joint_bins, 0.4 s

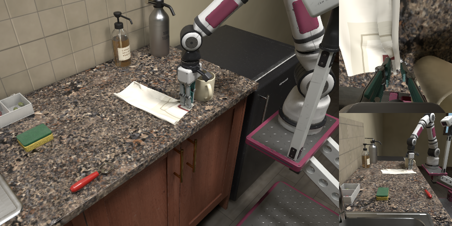R joints -35 18 8 118 -4 43 37, 628 283 26, 0 0 -100, 13 -99 0, 24. Torso joints 350. Camera 15 989 669, 57 -56 -60, -71 -71 -1

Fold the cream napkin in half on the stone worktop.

128 124 129 125 129 134 127 52 128
